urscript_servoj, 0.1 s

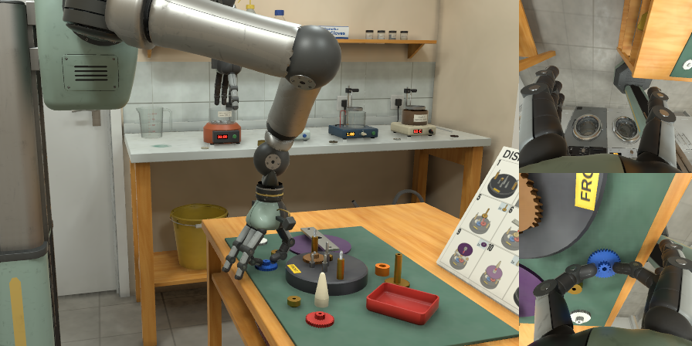R joints 78 27 -117 106 -63 -17 -30, 390 -128 864, -5 -2 -100, -95 -29 5, 20, tips 0 -21 128, 23 82 143, 0 17 130, -23 86 142. L joints -21 129 9 116 -58 25 -137, 441 430 1165, 0 0 -100, 0 -100 0, 126, tips 0 76 145, 23 -74 147, 0 -74 147, -23 -74 147. Torso joints 876. Base. Camera 59 -1200 1320, 28 94 -22, 96 -28 1
servoj([1.3564, 0.4786, -2.0389, 1.8546, -1.0988, -0.2947, -0.5232]) # right
rq_move(214) # right
set_thumb([0.000, -0.021, 0.128]) # right
set_index([0.023, 0.082, 0.143]) # right
set_middle([0.000, 0.017, 0.130]) # right
set_ring([-0.023, 0.086, 0.142]) # right
servoj([-0.3580, 2.2544, 0.1485, 2.0211, -1.0184, 0.4426, -2.3846]) # left
rq_move(0) # left
set_thumb([0.000, 0.076, 0.145]) # left
set_index([0.023, -0.074, 0.147]) # left
set_middle([0.000, -0.074, 0.147]) # left
set_ring([-0.023, -0.074, 0.147]) # left
set_torso([0.876])
set_base([0.000, 0.000, 0.0000])

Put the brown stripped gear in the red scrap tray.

rq_move(200) # right
set_thumb([0.000, -0.023, 0.129]) # right
set_index([0.023, 0.096, 0.134]) # right
set_middle([0.000, 0.021, 0.130]) # right
set_ring([-0.023, 0.096, 0.134]) # right
